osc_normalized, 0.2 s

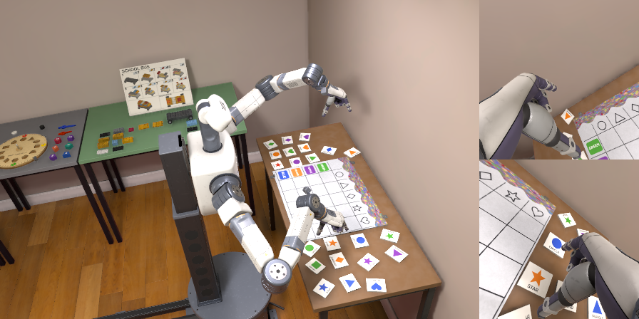R 468 -265 88, -1 0 -100, 100 -4 -1, 72, tips 15 -12 123, 15 106 124, 6 43 75, -10 40 66, -21 39 60. L 612 126 393, 0 0 -100, -100 0 0, 72, tips 15 12 123, 15 -106 124, 6 -43 75, -10 -40 66, -21 -39 60. Base. Camera 47 -1416 1474, 6 78 -63, 98 -16 -11

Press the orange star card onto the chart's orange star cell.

[-0.001, 0.000, -0.016, 0.000, 0.000, 0.000, -0.39, 0.001, 0.039, 0.006, -0.002, -0.038, 0.003, 0.000, 0.000, 0.000, 0.000, 0.000, 0.000, 0.000, 0.000, 0.000, -0.010, 0.009, -0.025, 0.000, 0.000, 0.000, -0.39, 0.000, -0.039, 0.006, -0.002, 0.038, 0.004, 0.000, 0.000, 0.000, 0.000, 0.000, 0.000, 0.000, 0.000, 0.000, 0.000, 0.000, 0.000]
